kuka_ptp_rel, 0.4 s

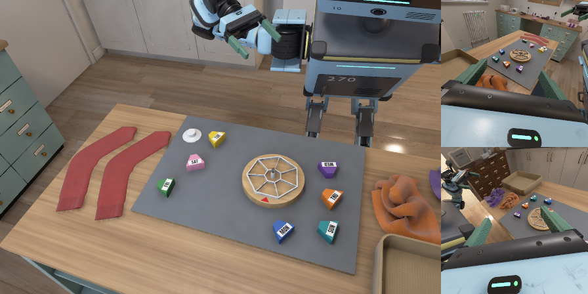R joints 136 114 -50 137 -35 58 -13, 309 -307 1128, 62 70 -35, 74 -67 -3, 104. L joints 72 55 6 137 -74 66 -7, 408 189 1072, 40 -88 -24, -91 -39 -12, 110. Torso joints 274. Base. Camera 1102 -201 1600, -64 -21 -74, -21 97 -9

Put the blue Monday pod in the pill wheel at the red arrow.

R: PTP_REL {A1 -10.75, A2 -19.81, A3 3.54, A4 -4.25, A5 -20.87, A6 7.56, A7 -6.24}
R: GRIP(94.0)
L: PTP_REL {A1 -0.03, A2 0.01, A3 0.07, A4 0.02, A5 0.03, A6 0.01, A7 0.01}
